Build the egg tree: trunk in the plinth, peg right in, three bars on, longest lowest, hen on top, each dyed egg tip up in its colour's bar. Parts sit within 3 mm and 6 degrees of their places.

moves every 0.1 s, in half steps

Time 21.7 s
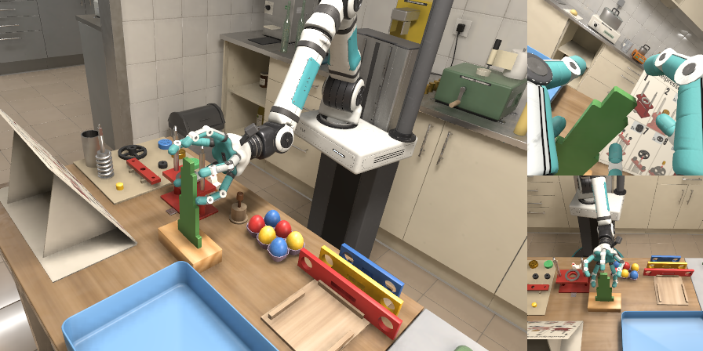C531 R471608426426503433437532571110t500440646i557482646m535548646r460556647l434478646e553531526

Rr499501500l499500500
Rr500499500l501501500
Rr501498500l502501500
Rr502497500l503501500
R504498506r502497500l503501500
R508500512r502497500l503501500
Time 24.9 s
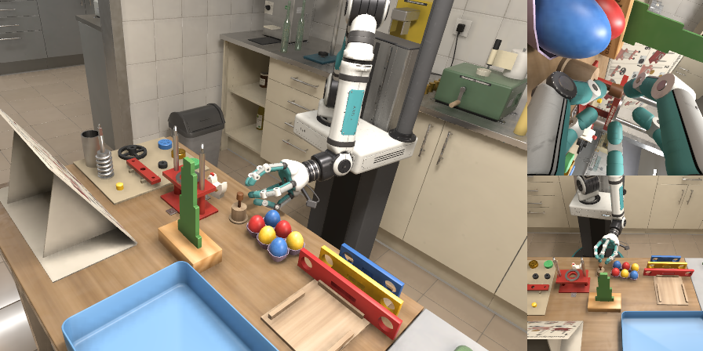C531 R508645464410521461461421547041t500472646i527491646m517523646r483523647l473491646e568534516

hold
R494498500
R488500496
R478502492
R472504488
R470504490
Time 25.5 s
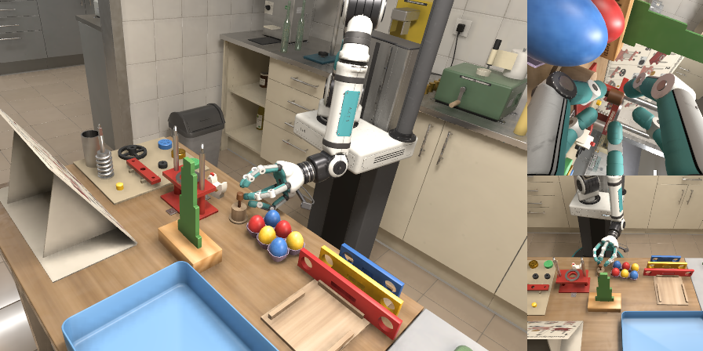C531 R503646462410521461461421547041t500472646i527491646m517523646r483523647l473491646e566535515

R474504490
R482502494
R490500498t500501500i499501500m499499500r501499500l501500500
Rt500504500i496502500m497497500r503496500l504501500
hold
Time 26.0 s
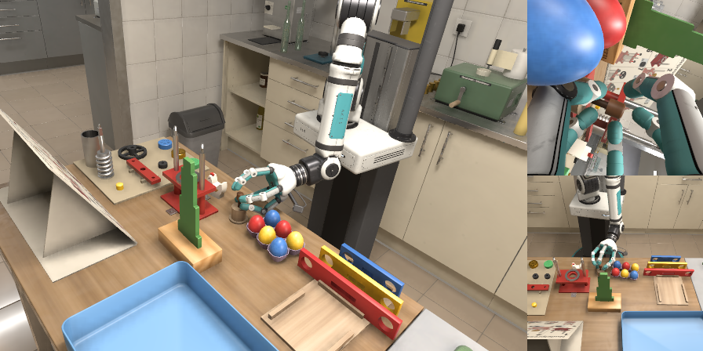C531 R499647461410521461461421547039t500473646i526492647m516522646r484522647l473491646e563536514

Rt500504500i495501500m497496500r503496500l504502500
R500498502t500504500i495501500m498496500r503496500l504502500
Rt500504500i495501500m498496500r503496500l504502500
Rt500504500i495502500m497496500r503496500l505501500
Rt500504500i495502500m497496500r503496500l505501500
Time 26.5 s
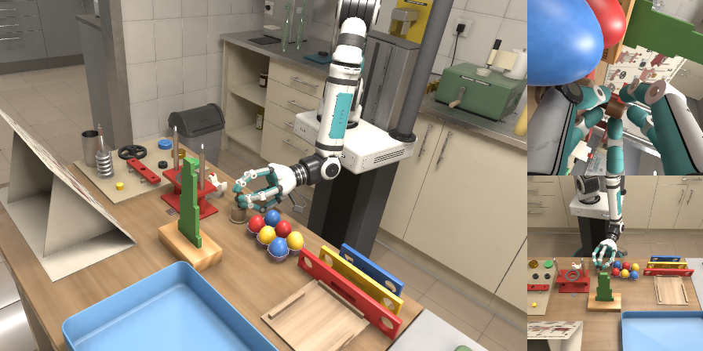C531 R499647460410521461461421547025t500479646i519494647m512517647r488516647l479494647e563536514

Rt500504500i495502500m497496500r503496500l505501500
Rt500504500i495502500m497496500r503496500l505502500
Rt500499500i495502500m497496500r504495500l501500500
Rm500500499r501499499l500500499
Rt500504498i495502497m496495497r504495497l506502497
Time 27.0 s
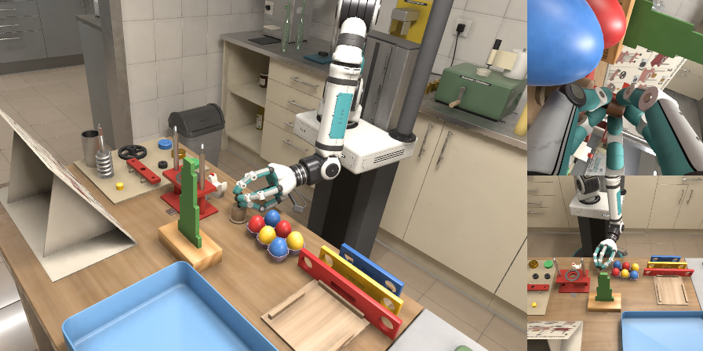C531 R499647460410521461461421547019t500481647i515495648m510514648r490512648l482494647e563536514

Rt500508496i490503493m494492494r506492493l511504494
Rt500510496i487504492m492489493r509489492l514505493
Ri488504492m492489493
Rl513504493
R500492502
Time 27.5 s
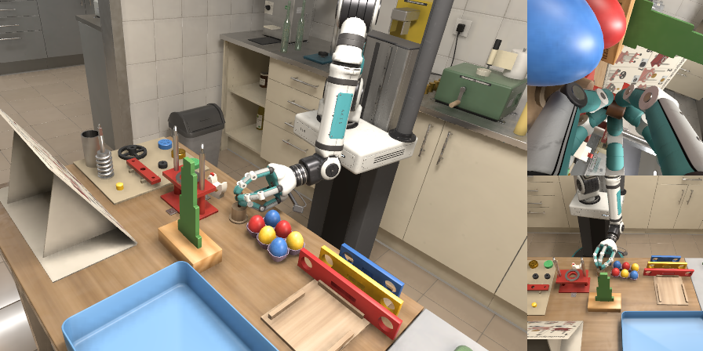C531 R499647460410521461461421547016t500483646i514495647m509513646r491512646l484495646e563536514

R500486502
R500476504
R500466504
R500460502
R500458502498502500500
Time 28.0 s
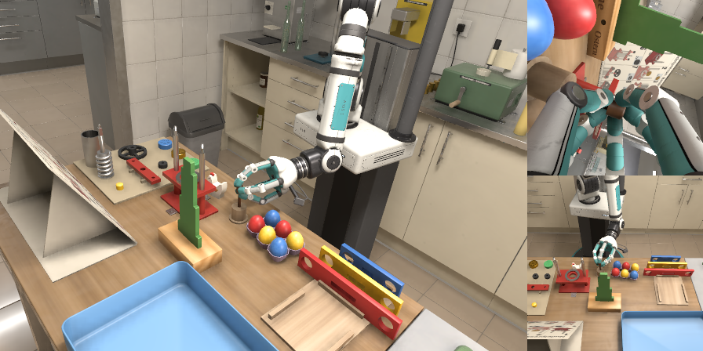C531 R499641461410521461461421547016t500483646i514495646m509513646r491512646l484495646e564531520

R500462500492506494500t500508496i489505494m492490493
R498468498486512486500
R496478494476522476500
R494490490468530468500
R494498488464534464500
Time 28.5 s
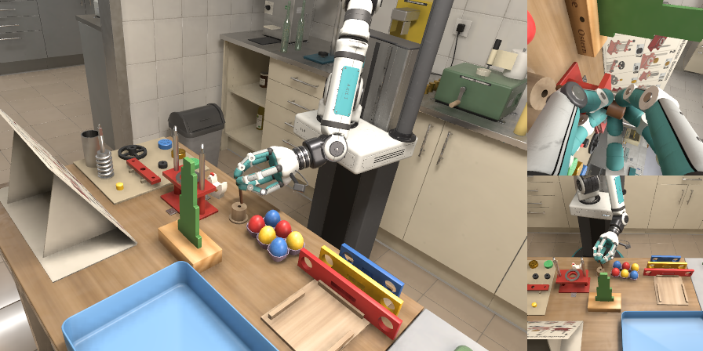C531 R498634459409530471458437566016t500483646i514495647m509513646r491512646l484495646e567527527

R494504488462538464500
R494506488462540466500
R494508488462540468500
R494508488462542468500
R494508488464544470500
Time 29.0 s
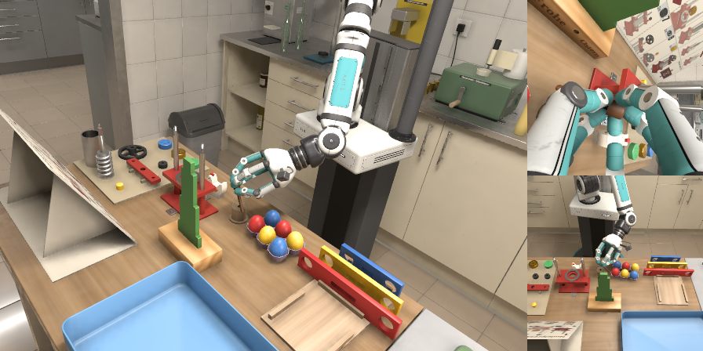C531 R496636456413548487472474592016t500483646i514495647m509513646r491512646l484495646e567527527

R492508488466546472500
R492510488466546474500
R492510488466548474500i490506494r508490493
R492510488468550474500
R492510488470552476500
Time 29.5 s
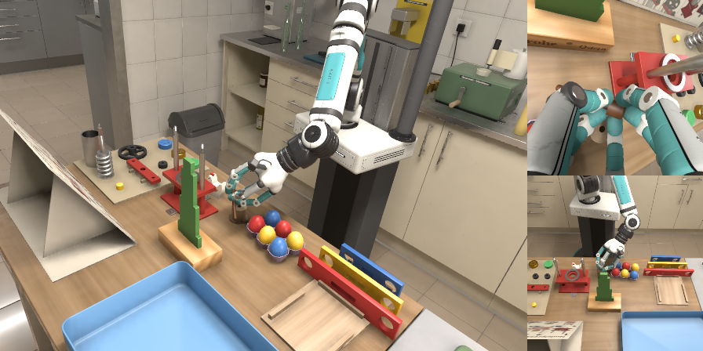C531 R495640453426567504513508599016t500483646i514496647m509513646r491512646l484495646e563530522

R492512488472554478500
R494512488474554478500
R494512488476554478500
R492514488480556478500
R492516490482558478500
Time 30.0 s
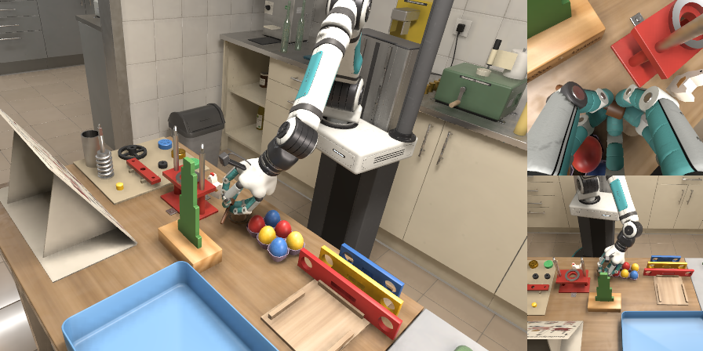C531 R493645449450585520567522571016t500483646i514496647m509513646r491512646l484495646e556536516

R492518490484558478500
R492518488486558478500
R494522488488552480500
R494522488492546484500
R494514490494532488500
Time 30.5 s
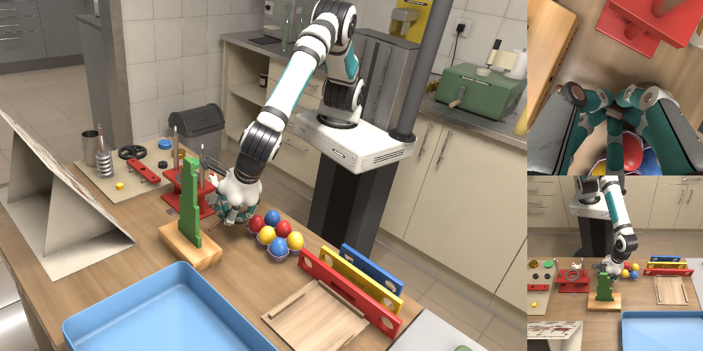C531 R492651445479594527595514527016t500483646i514496647m509513646r491512646l484495646e547545509

R496508494496520492500
Rt500509495i491505494m492489493r509491493
R500500502
hold
hold
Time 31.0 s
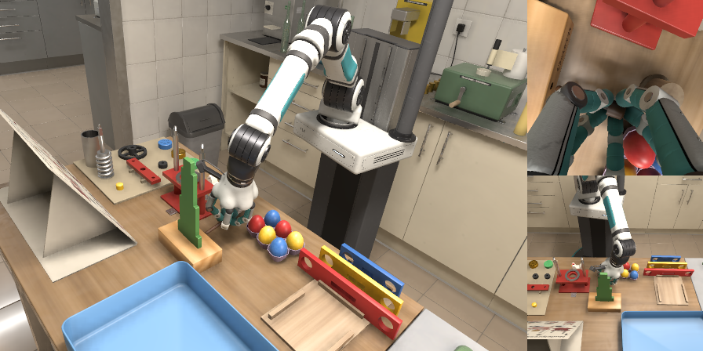C531 R492652444485595527598511518016t500484646i514496647m510513646r492512646l484495646e545547508

R500498502496498504500
R500500502492496508500
R500500504488494510500
R500500504484492514500
R500502502484492514500
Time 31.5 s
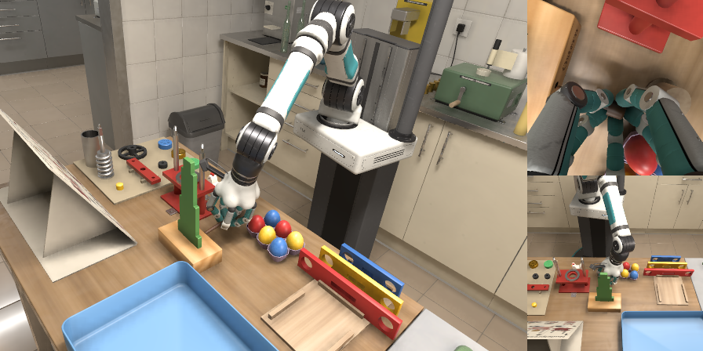C531 R491653444477595518596520521016t500484646i514496647m510513647r492512646l484496646e548543511

R500502500488494512500
R500504500490498510500
R500506500490500510500
R496506500490500512500
R496508500488500512500
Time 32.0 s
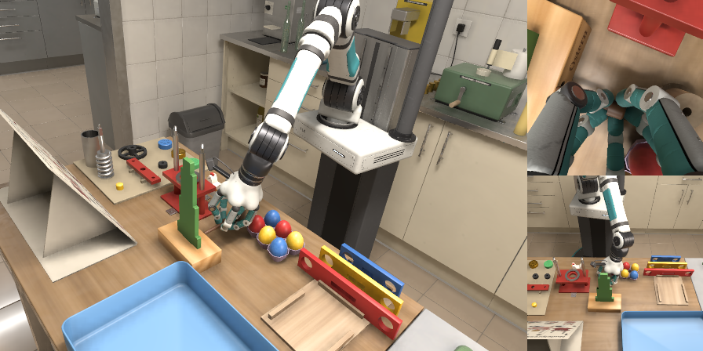C531 R490655443466594509593532520016t500484646i514496647m510513647r492512646l484496646e550540514

R496510498486500514500
R494508496486500514500
R488504490490500510500t501508496i491506495m490489492r507490494l513502494
R484502486
R484500488498500502500
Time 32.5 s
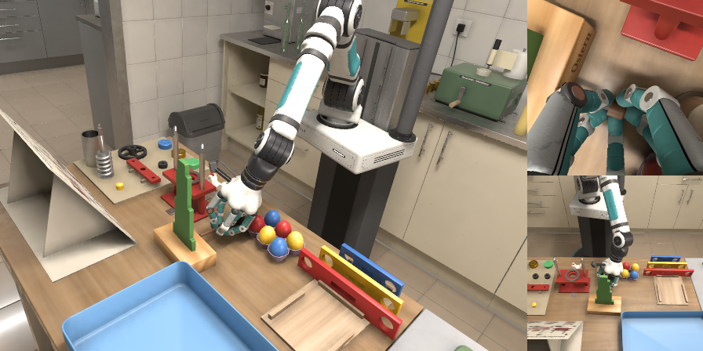C531 R488657440457590500589542517016t500484646i515496647m510513647r492513647l484496646e551540514

R488498492
hold
R498498500
hold
hold
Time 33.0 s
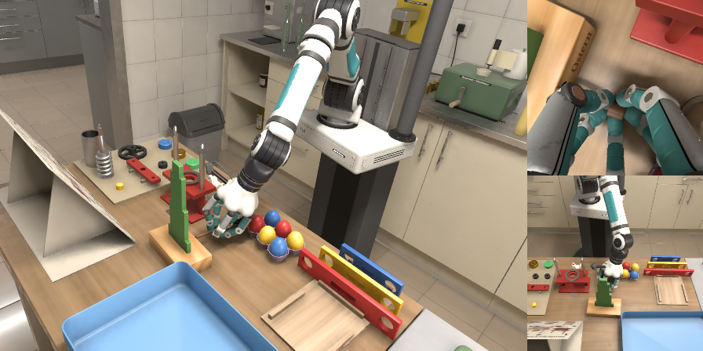C531 R486657439457590500589542517016t500484646i515496647m510513647r492513647l484496647e550541513

hold
hold
hold
R500498504
R502496506
R502494506506502496500
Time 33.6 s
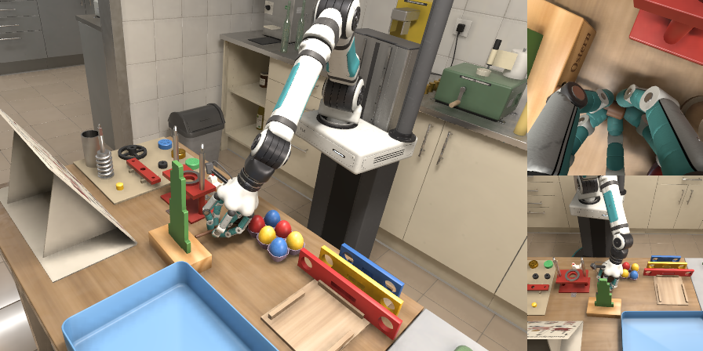C531 R486657439457590500589542517016t500484646i515496647m510513647r491512647l484496647e550540513

R502492504510504490500
R502490502514506484500
R500488500518508482500
R500488498520508480500
R502486498520508478500t501508496i490505494m490488491r508490493l512503493
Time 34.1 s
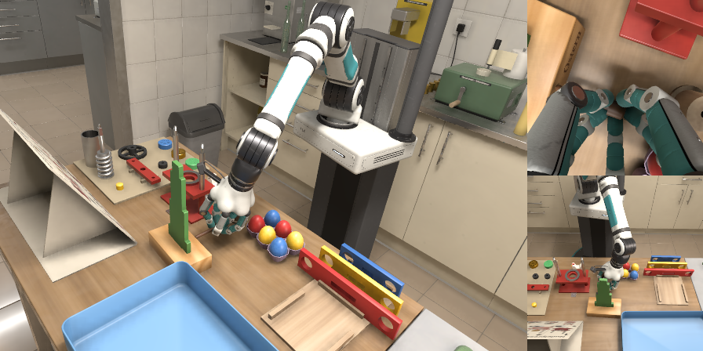C531 R487655439472595517595525516016t500484646i514496647m510513647r491512647l484496647e547546509

R502486498518506478500t501508496
R502486498516506480500t501508496
R500490500512504486500t501508496
R500492502508502490500t501508496
R502496502504502494500t501508496
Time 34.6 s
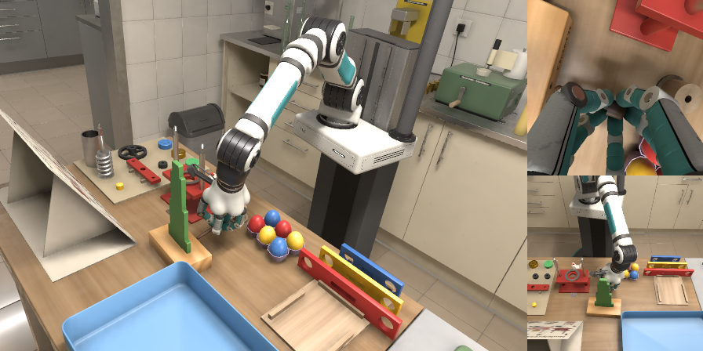C531 R487653439487595528598510515016t500484646i514496647m509513646r491512647l484495646e542554504

Rt501508496
Rt501508496
Rt501508496
Rt501508496
R498500502500500502500t501508496
R496502502498500504500t501508496
R496506500494500506500t501508496
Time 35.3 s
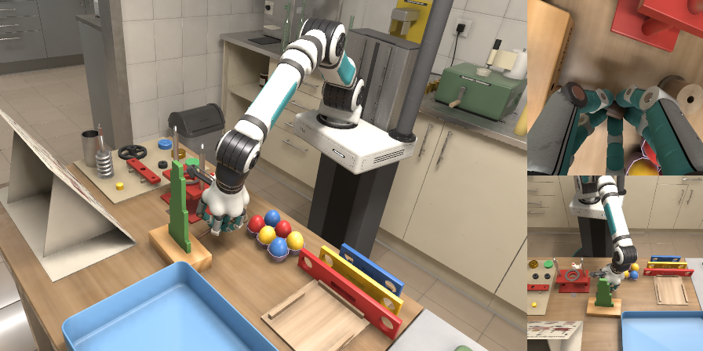C531 R487653438486595528598510514016t500484646i514496647m509513646r491512647l484495646e542554503

R496506500492500508500t501508496
R498506500492500508500t501508496
R498504500492500510500t501508496
R496506500490500512500t501508496r509491493
R498508502488500514500t501508496
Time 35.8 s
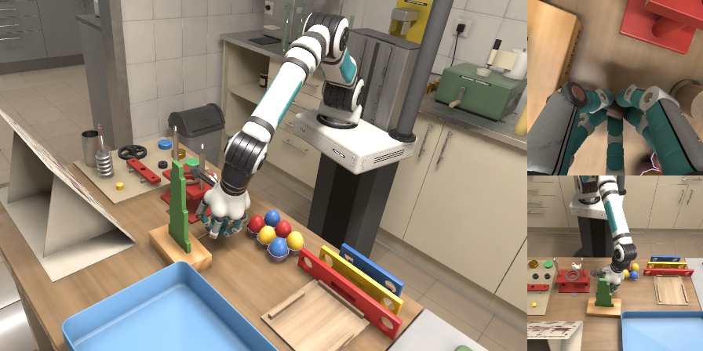C531 R486655437478595521597519513016t500484646i514496647m510513646r491512647l484496646e544551505

R498506502490500512500t501508496
R500504502492500508500t501508496
Rt501508496
Rt501508496
Rt501508496
Rt501508496r508491493
Rt501508496
R498498500498500502500t501508496
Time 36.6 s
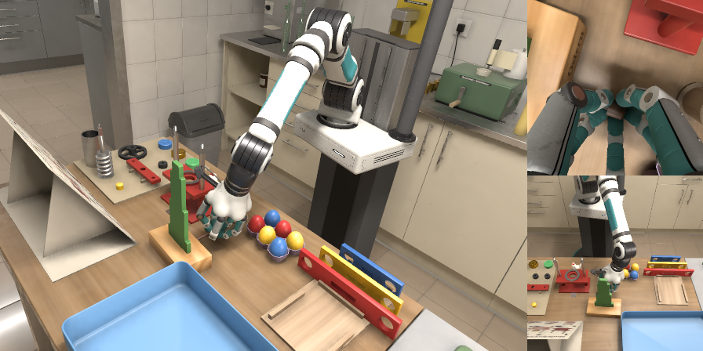C531 R485657437472595516596526512016t500484646i514496647m510513646r492512647l484496646e545549506

R496500498498500504500t501508496
R490500492498500504500t501508496
R486500488498502504500t501508496
R486500490498502502500t501508496
R488498492498500500500t501508496
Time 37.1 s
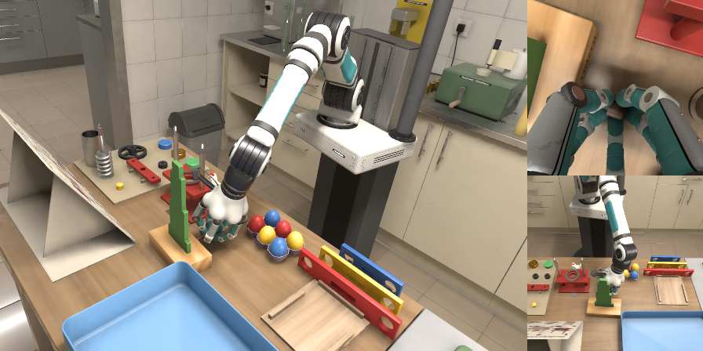C531 R482657435469594515595529511016t500484646i514496647m510513646r492512646l484496646e544551505

Rt501508496
Rt501508496
Rt501508496
Rt501508496
Rt501506497i492504496m492491493r506493495l509502495
Rt500502499i497501499m497497498r502498499l503501499
Rt500499500i501500500m500501500r500501500l499500500
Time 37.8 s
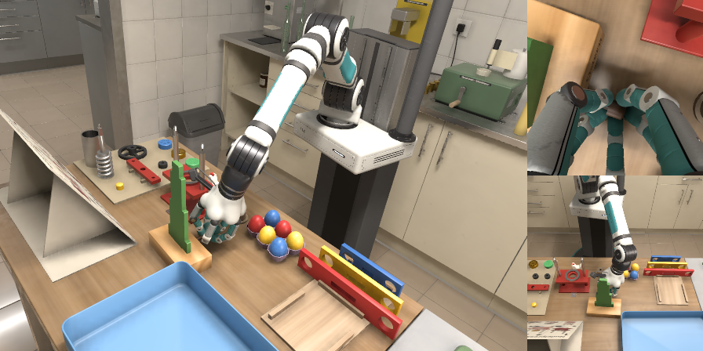C531 R481657434470594514595529511017t500483646i515496647m510513646r491513647l484496646e544551505

hold
Rt500499500m500501500r500501500
Rt500499500i501500500m501500500l499499500
Rt500497499i503499499m502502499r498502499l497499499
Rt500492500i509497499m504506499r495507499l493497499
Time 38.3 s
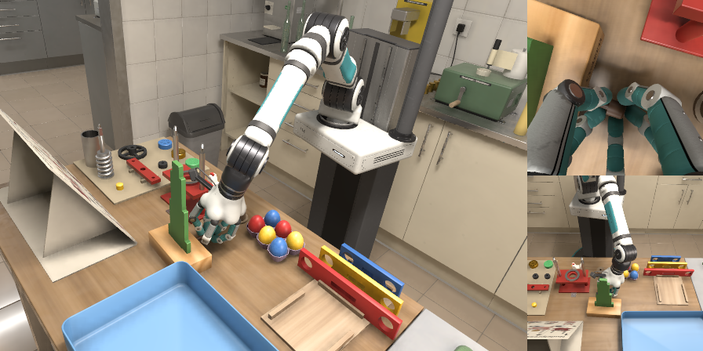C531 R481657434470594514595529511022t500480646i517495647m512515646r490515647l481495646e544551505

Rt500492501i509497500m504507500r494508500l493497500
Rt500495501
Rr497503500
R500498502m501501500
R500498502498500502500
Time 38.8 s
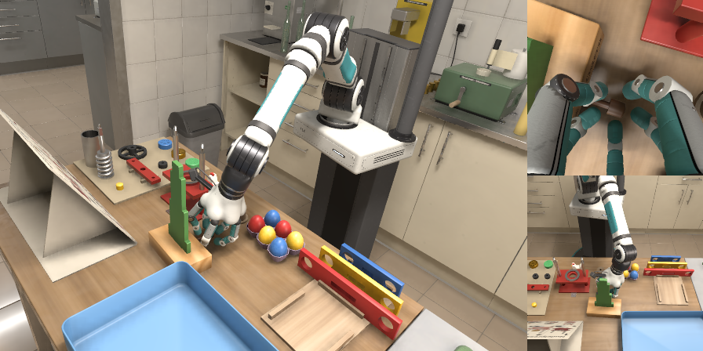C531 R481657434469594514595529511037t500474647i525492647m515522647r484522646l476493646e544551505

R500496504492498508500l498499501
R500494506486494516500l498498501
R504490508476490524500
R506488508468488530500l500499500
R510488508468488530500
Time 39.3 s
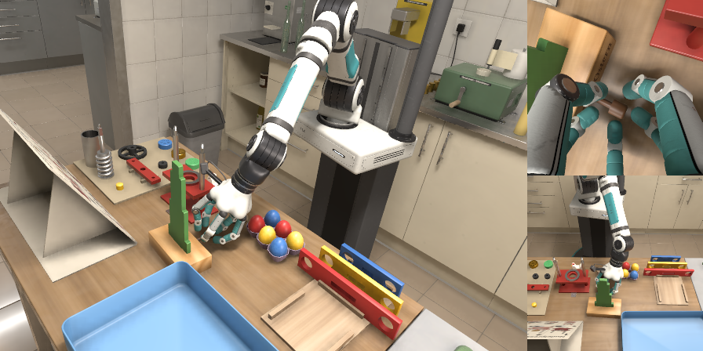C531 R481655434451587494586550510037t500474647i525492647m516522646r484522646l474491647e549542511

R510490506472488528500l500501500
R508492504476490524500
R506494504478492518500
R504496504480494516500
R502494504484494516500
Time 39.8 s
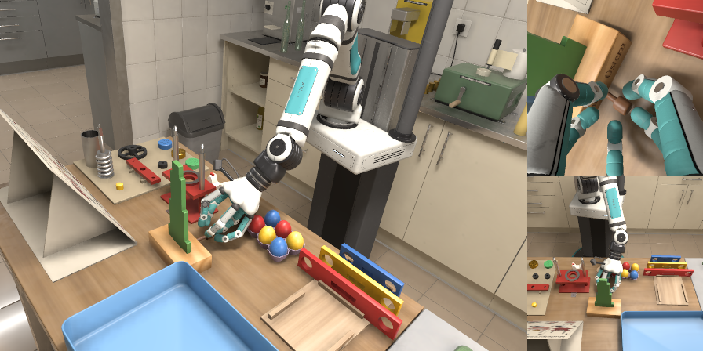C531 R483654434437573473574567504037t500474647i525492647m516522646r484522646l474492647e553536517

R498496498488494510500
R492496492492496506500
R486498490
R484498490
R484496488
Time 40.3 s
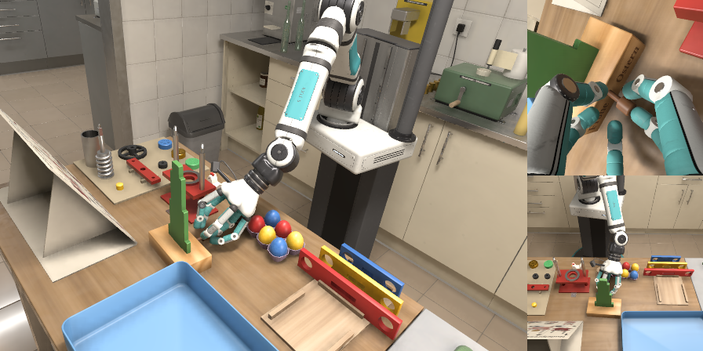C531 R480654431435569468572570503037t500474647i525492647m516522646r484522646l474492647e552537516

R484496488
R486498490
R488498492
R492496496
R494496498
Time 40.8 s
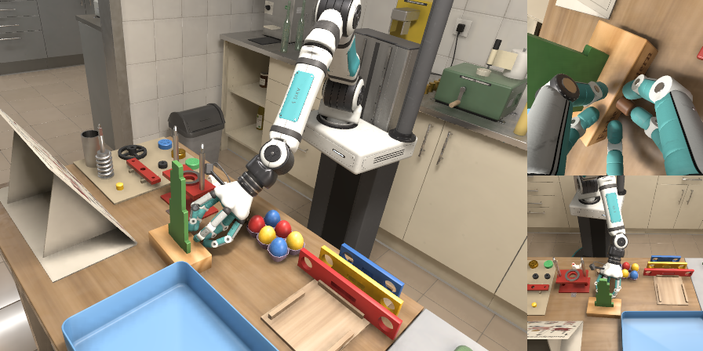C531 R477653429435569468572570503037t500474647i525492647m516522646r484522646l474492647e551539514

hold
hold
hold
R504496506
R510492508
R522484504502500500500
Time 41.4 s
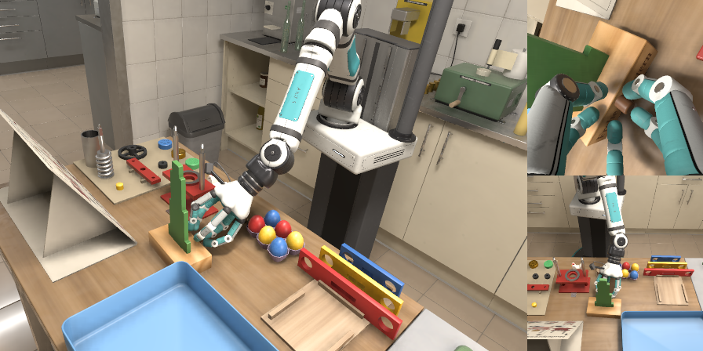C531 R477653429435569468572570503037t500474647i525492647m516522646r484522646l474492647e551539514

R532474498506500498500
R548466486510498496500
R560458473514496494500
R572454465518494492500
R580456463522492488500
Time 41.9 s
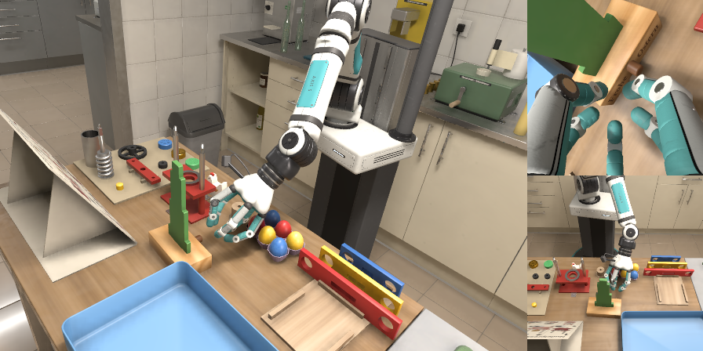C531 R491644424438574474574566512037t500474647i525492647m516522646r484522646l474492647e558535516

R584458463524490484500
R580460465522488482500
R562470473516490484500
R542480484512492488500
R522490494
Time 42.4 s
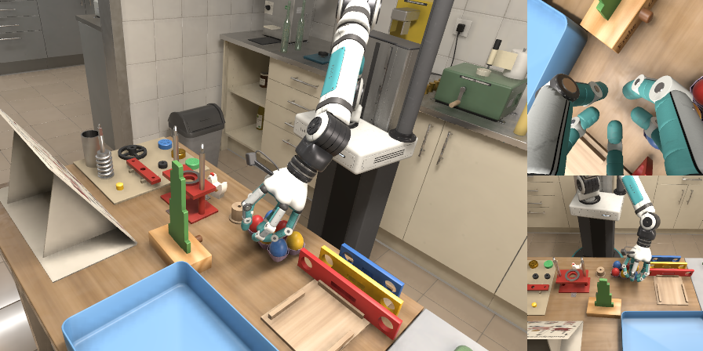C531 R509636415451585483580552530037t500474647i525492647m516522646r484522646l474492647e563536514

R508494500502498498500
hold
hold
hold
hold
Rt500497501i504498501m502502501r498502501l496498501
